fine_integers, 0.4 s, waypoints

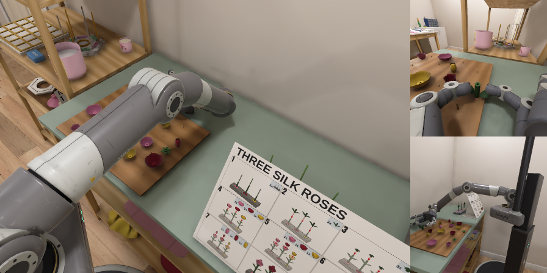R 477 572 45, -64 72 -26, 75 67 1, 27, tips 0 -27 158, 30 124 157, 0 24 160, -30 125 157. Camera 268 -271 764, 31 60 -74, 91 -42 3
47713,57153,4480,-7574,-17130,-6000,2695,0,-2652,15796,3034,12446,15719,0,2373,15999,-3034,12505,15661

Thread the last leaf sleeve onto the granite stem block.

47687,57165,12257,-7574,-17130,-5999,2676,0,-2690,15801,3034,12447,15755,0,2386,15990,-3034,12575,15653
